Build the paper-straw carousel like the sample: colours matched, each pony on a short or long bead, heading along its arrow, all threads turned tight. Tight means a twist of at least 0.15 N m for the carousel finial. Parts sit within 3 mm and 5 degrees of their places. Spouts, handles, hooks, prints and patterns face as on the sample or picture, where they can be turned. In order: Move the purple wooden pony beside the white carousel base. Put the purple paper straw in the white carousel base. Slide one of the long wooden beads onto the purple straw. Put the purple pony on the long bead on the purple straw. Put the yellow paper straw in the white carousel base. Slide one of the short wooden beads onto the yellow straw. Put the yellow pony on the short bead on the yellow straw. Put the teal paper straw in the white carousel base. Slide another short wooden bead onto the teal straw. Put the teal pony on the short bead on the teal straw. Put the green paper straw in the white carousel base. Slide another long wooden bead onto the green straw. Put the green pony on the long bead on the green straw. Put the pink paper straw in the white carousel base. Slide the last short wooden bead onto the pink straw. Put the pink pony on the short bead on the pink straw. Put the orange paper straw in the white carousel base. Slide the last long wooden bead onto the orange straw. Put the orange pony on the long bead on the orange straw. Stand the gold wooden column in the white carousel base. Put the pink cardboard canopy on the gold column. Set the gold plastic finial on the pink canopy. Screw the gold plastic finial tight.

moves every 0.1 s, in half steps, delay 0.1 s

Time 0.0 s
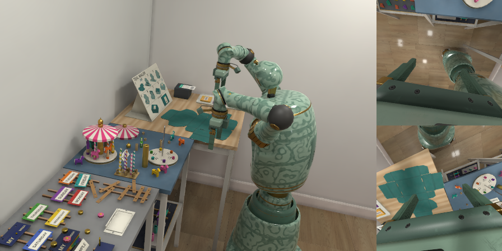C525 R558661708500600500464500407110e597622767 L547684606499600500535500594110e597624553

hold
R503494500 L503494500e507488504
R504482499e507482496 L503484500e515466513
R506468497e513466493 L504468499501500501500e521442516
R506454497501500501500e517452489 L504456499e521430516
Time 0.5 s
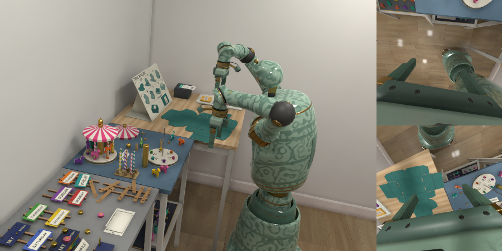C525 R558659708500600500464500407110e597621766 L548682606499600500535500594110e598621554

R504444499e520446486 L504446499e519426517
R501446501e519448488 L501444499e515432516
R499452501e516454491 L500450500e508440509
R500454500e516454491 L500454500e504444507
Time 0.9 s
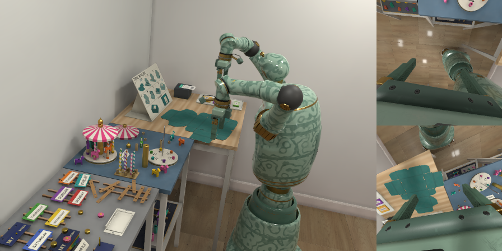C525 R559647708500600501464501407110e601610764 L548670606498600501535500594110e603606558

R501456499e514456492 L500456500e503448506
R500458500e512458492 L500458500e501450504
R499462501e510458493 L500462500e500450503
R499458501e512456492 L500458500e501448504
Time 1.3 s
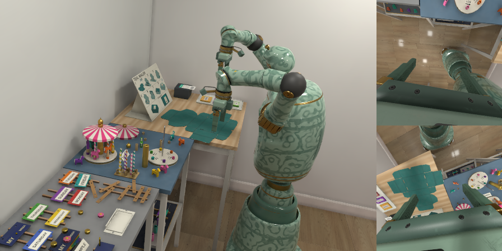C525 R559638708500600501464501407110e604601761 L548661606498600500535500593110e603595559

R500458500e512456492 L500458500e501450504
R500460500e510458493 L500460500e498450504
R499468501e507462496 L500468500e494452503
R497480500e506470497 L499478501e491460503
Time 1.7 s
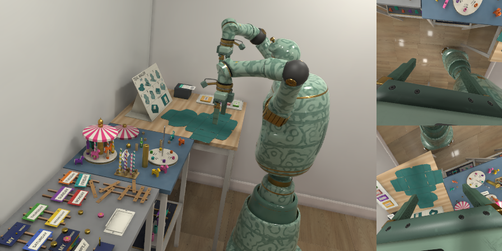C525 R558630708500600501464501407110e606591760 L548653606498600500535500594110e603584560

R497492500499500499500 L499490501499500499500e491480503
hold
R499500501
hold
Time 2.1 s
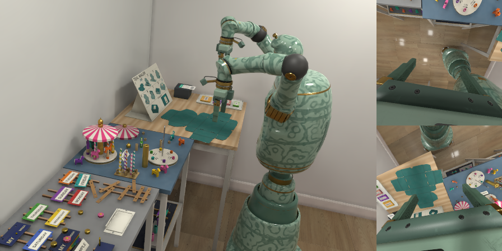C525 R558629708501600500464500407110e606588759 L547651606499600500536500593110e601579560

hold
B500501501
B503505508
B508513521
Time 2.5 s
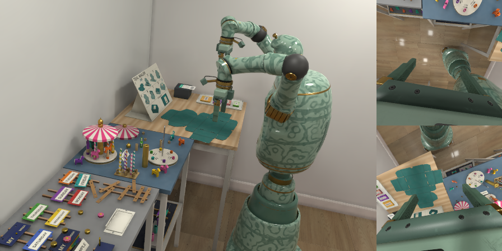C525 R558628708500600500464500407110e606588759 L548651606499600500535501594110e601579560

B513522535
R496500493 B517531548
B520538559
B523543566
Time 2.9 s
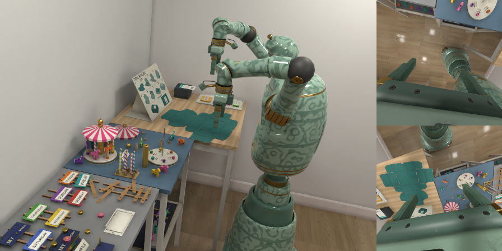C525 R544629689500600500475500403110e590588748 L545651587499600499524501597110e604579550

B525546571
B525548573
B524547572
B523544568
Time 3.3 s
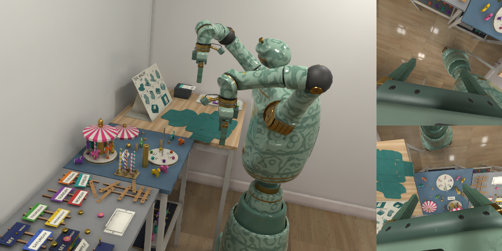C525 R524629651501600500495500400110e558588720 L547651551499600500504500600110e611579528

B521539561
B518533551
B514525539
B509517526
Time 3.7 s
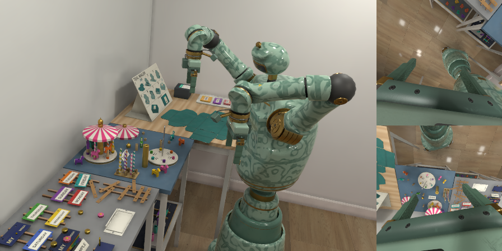C525 R514629618501600501512501401110e535588689 L554651523499600500487500599110e622579511

R503498506499500501500 B504508512
B503503505
B505502507
B509504514
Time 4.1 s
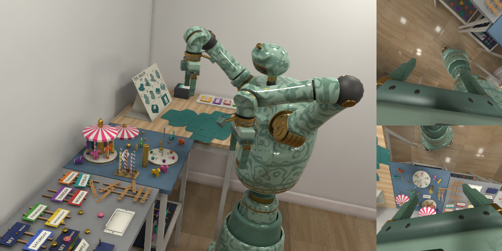C525 R513628611500600500516500401110e529588680 L556651518499600499483500599110e626579506

B513507521
B517510526
B520512531
B523514536
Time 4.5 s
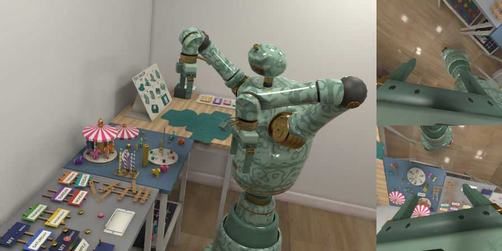C525 R509628600500600500522500402110e521588672 L557651510499600499477501597110e627579503

B525515540
B527516543
B528517545
B529518547
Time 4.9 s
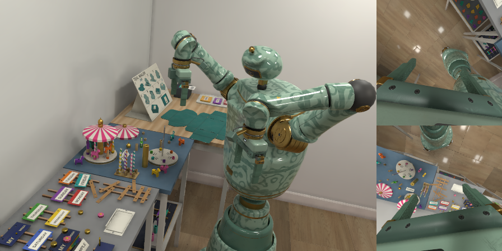C525 R502628579500600500534500406110e507588653 L561651495499600499465501594110e631579497

B530519548
B531519548
B530518547
B528517546
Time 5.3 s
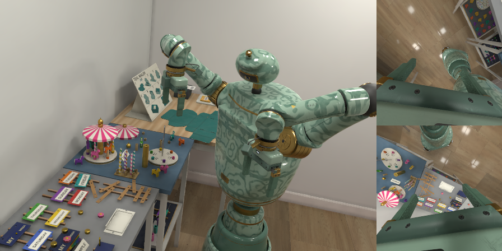C525 R497628553500600500547500412110e492588627 L568651478499600499452500588110e637579490

B526516543
B525515539
B523513535
B519511531
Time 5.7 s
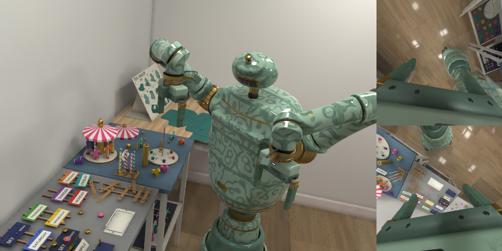C525 R497628530500600500557500418110e482588602 L576651465499600499442500581110e643579485

B516510525
B513508520
B509505514
B504502507
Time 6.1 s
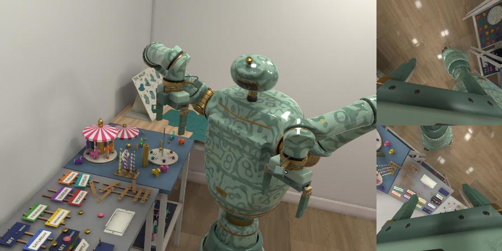C525 R498628517500600500563500422110e477588586 L581651457500600499436500577110e647579482

hold
L501498504
hold
hold
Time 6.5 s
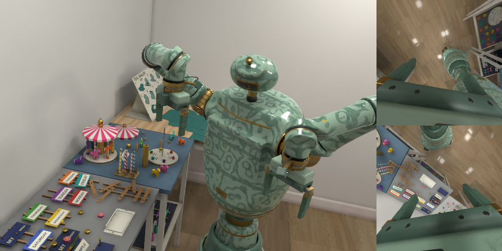C525 R498628516500600500563500423110e477588584 L581651457500600499436501577110e647579482

hold
hold
hold
hold
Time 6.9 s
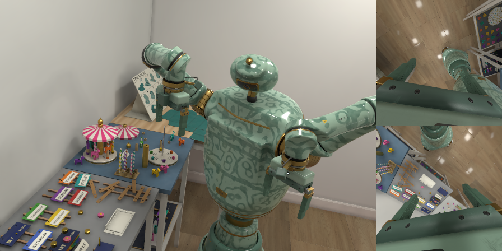C525 R498628516500600500563500423110e477588584 L581651457500600499436500577110e647579482

R503500500500500497500
R506502500499502493500
R508502500496504487500
R513502499496506482500e486514508
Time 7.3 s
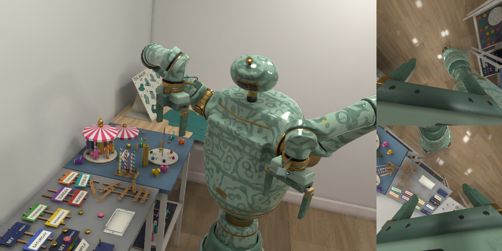C525 R498629516503600500562498422110e476589584 L581651457500600499436500577110e647579482

R516502499496510476500e483516508
R520500498497512470500e478522512
R521498499494514464500e473530512
R523494498494516459500e468538516
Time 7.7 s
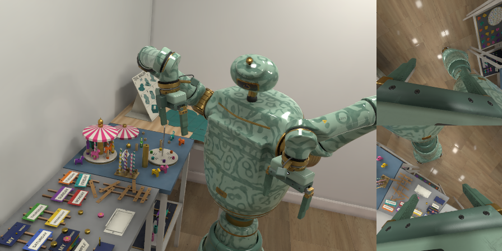C525 R502629516522597496555484418110e472592586 L581651457500600499436500577110e647579482

R523486498494520453500e467540520
R523478498496524446500e467542523
R520470498499526441500e465550525
R514462498500528436500e465556527
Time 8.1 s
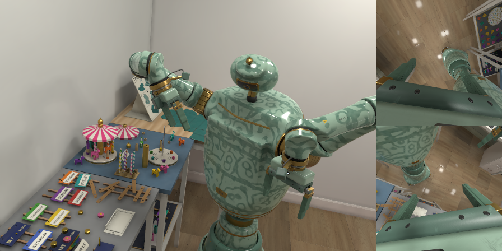C525 R507626515553584487532465412110e466600590 L581651457500600499436500577110e647579482

R503450497502532429500e467558534
R490438498506536422500
R473428501511536418500
R453422503514536413500
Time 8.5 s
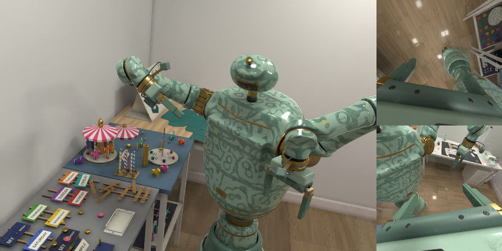C525 R506615514583547472489463408110e459612596 L581651457500600499436500577110e647579482

R431418505517538407500
R405416513520536401500
R378420519523534396500
R354430529526530390500
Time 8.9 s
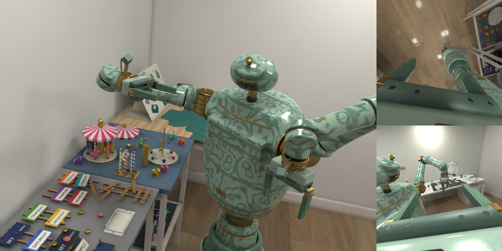C525 R490597516587493451450498413110e454627607 L581651457500600499436500577110e647579482

R331446539524526386500
R310464553523524382500e511562578
R296486567523520379500e516554578
R290508581517514376500e525546581
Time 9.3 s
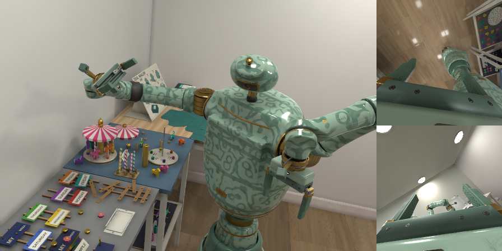C525 R453588524547446430458556428110e455639623 L581651457500600499436500577110e647579482

R292530592513514377500e529534580
R301550598510520386500e535516583
R319564594515534403500e533496576
R348570581527548430500e530488560
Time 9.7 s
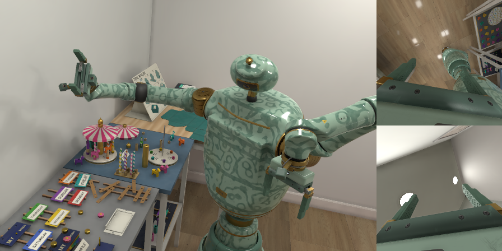C525 R410596543485439422510578438110e460646640 L581651457500600499436500577110e647579482

R379574568541554456500e524480546
R405578565552552470500e521472543
R427584572560546473500e523472539
R446592579564536472500e525480535
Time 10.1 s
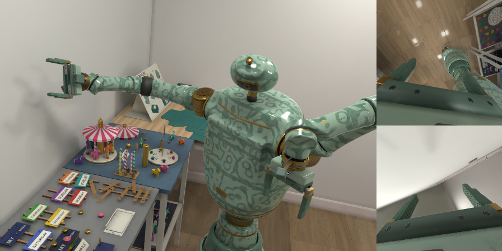C525 R386612558442476422517590459110e466642651 L581651457500600499436500577110e647579482

R461598581563528471500e520482530
R477604572560518468500e512482519
R484604556555514462500
R489600538548510457500
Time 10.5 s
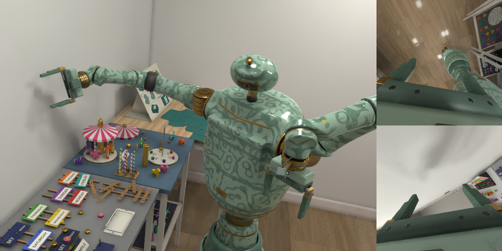C525 R379633574429522433533594497110e470638657 L581651457500600499436500577110e647579482

R492592529544510453500e478490471
R499580528539512452500e474482464
R509568530538514453500e476478463
R517560536535514456500e477478464
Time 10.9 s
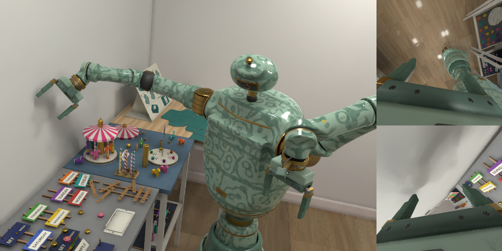C525 R378652580439563452563576520110e467635652 L581651457500600499436501577110e647578482

R523546542534514457500e482478467
R526532547534514460500e482474467
R527518549533514466500e485470467 Le500502500
R527506552535514470500e490472469
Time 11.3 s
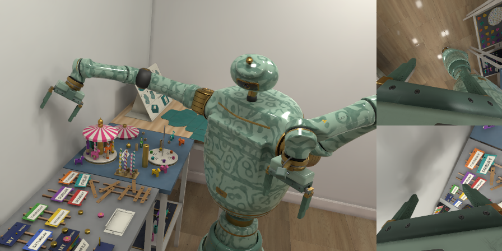C525 R383660589458587476583548527110e463631645 L581651457500600499436501577110e647578482

R527494552533512474500e491472470
R524484552530512477500e492472471
R524478552529510481500e494472476
R521474549529510484500e495474477
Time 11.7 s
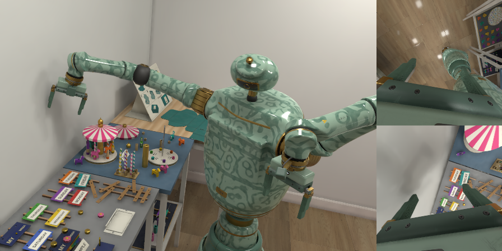C525 R388659600473596500593526528110e461625639 L581651457500600499436500577110e647578482

R520472547527508485500e496476479
R519474543523508486500e500476483
R519478540519506488500
R516480534516506491500
